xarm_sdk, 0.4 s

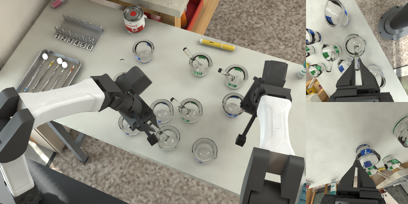R 554 -178 54, 42 22 -88, 10 95 29, 6. L 385 45 81, 21 -27 -94, -85 42 -31, 12. Camera 53 -174 1041, 38 24 -89, 40 -91 -7
right.set_servo_cartesian([553.9, -178.0, 54.5, 161.9, 22.5, 167.0])
right.set_gripper_position(70)
left.set_servo_cartesian([384.6, 44.8, 81.4, -161.7, -8.2, -119.1])
left.set_gripper_position(138)

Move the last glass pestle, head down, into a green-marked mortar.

right.set_servo_cartesian([554.1, -178.8, 53.6, 162.2, 22.5, 167.0])
right.set_gripper_position(286)
left.set_servo_cartesian([384.9, 44.6, 81.4, -161.7, -8.2, -119.1])
left.set_gripper_position(432)
